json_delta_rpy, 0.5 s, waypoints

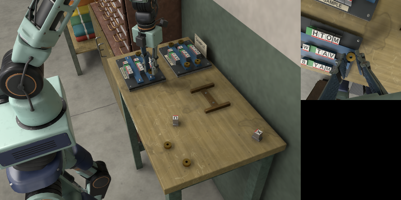R 440 192 933, -1 0 -100, 56 -83 -1, 24. Base. Camera 182 -706 1622, 19 71 -68, 94 -34 -9

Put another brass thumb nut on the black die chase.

{"arm": {"position": {"x": -0.4, "y": 4.1, "z": -10.1}, "rotation": {"roll": 0.0, "pitch": 0.0, "yaw": 4.0}, "grip": 0.11}, "base": {"forward": -0.1, "left": 0.1, "turn_left": 0.0}}
